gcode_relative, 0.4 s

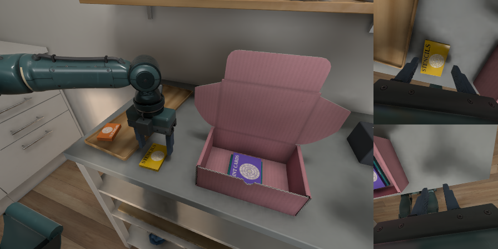R 380 -236 962, -1 -1 -100, 3 -100 1, 32. L 401 239 866, 0 0 -100, 5 -100 0, 74. Base. Head 22 38. Camera 109 32 1214, 73 29 -62, 37 -93 0

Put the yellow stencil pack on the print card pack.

T2 G91 G1 X-0.3 Y2.7 Z-28.3
